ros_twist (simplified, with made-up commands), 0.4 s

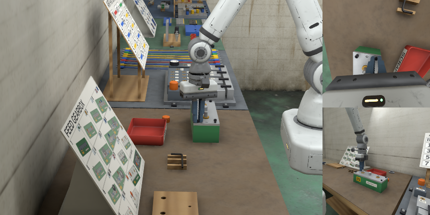R 451 36 80, 0 -1 -100, 94 34 -1, 8. Base. Camera 408 1660 672, 9 -94 -33, -99 -10 1

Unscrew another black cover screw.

twist: {linear: {x: 0.000, y: -0.002, z: 0.000}, angular: {x: 0.01, y: 0.00, z: 2.18}}
gripper: {position: 0.000}
cmd_vel: {linear: {x: 0.000, y: 0.000}, angular: {z: 0.000}}
